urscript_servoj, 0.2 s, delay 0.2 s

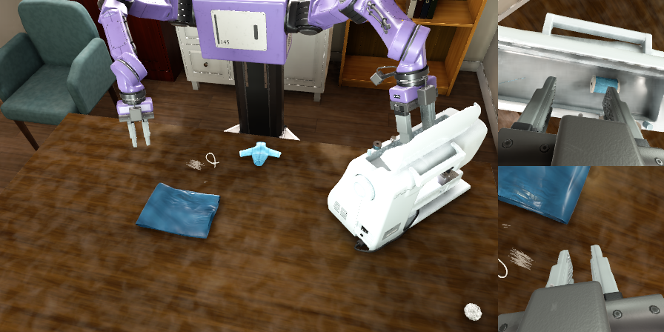R joints 125 24 50 74 -43 -71 28, 662 -167 164, 34 5 -94, 48 -87 13, 26. L joints 134 34 18 38 -22 -89 56, 640 570 294, 30 30 -91, 71 -71 0, 62. Torso joints 585. Camera 1359 384 923, -64 -21 -74, -24 97 -7
servoj([2.1774, 0.4268, 0.8651, 1.3001, -0.7527, -1.2474, 0.4896]) # right
rq_move(184) # right
servoj([2.3408, 0.5864, 0.3141, 0.6591, -0.3878, -1.5520, 0.9709]) # left
rq_move(88) # left
set_torso([0.585])

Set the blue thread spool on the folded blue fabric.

servoj([2.1779, 0.4269, 0.8655, 1.3007, -0.7516, -1.2481, 0.4900]) # right
servoj([2.3038, 0.5295, 0.3075, 0.6806, -0.4282, -1.4516, 1.0085]) # left
